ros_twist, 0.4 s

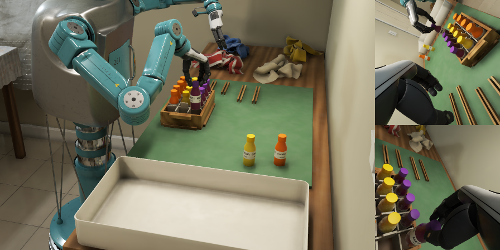R 435 -40 980, 0 0 -100, 77 64 0, 17, tips 15 29 124, 21 60 126, 4 61 125. L 460 332 1004, 37 1 -93, -20 98 -7, 42, tips 15 -18 125, 21 -76 125, 4 -75 125. Base. Camera 764 -1460 1560, -22 86 -46, 97 24 0

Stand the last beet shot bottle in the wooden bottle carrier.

right_twist: {linear: {x: 0.005, y: -0.002, z: -0.032}, angular: {x: 0.04, y: 0.07, z: 0.00}}
right_gripper: {position: 0.002}
right_thumb: {thumb_x: 0.000, thumb_y: 0.000, thumb_z: 0.000}
right_index: {index_x: 0.000, index_y: 0.000, index_z: 0.000}
right_middle: {middle_x: 0.000, middle_y: 0.000, middle_z: 0.000}
left_twist: {linear: {x: 0.000, y: 0.000, z: 0.000}, angular: {x: 0.00, y: 0.00, z: 0.00}}
left_gripper: {position: 0.042}
left_thumb: {thumb_x: 0.000, thumb_y: 0.000, thumb_z: 0.000}
left_index: {index_x: 0.000, index_y: 0.000, index_z: 0.000}
left_middle: {middle_x: 0.000, middle_y: 0.000, middle_z: 0.000}
cmd_vel: {linear: {x: 0.000, y: 0.000}, angular: {z: 0.000}}
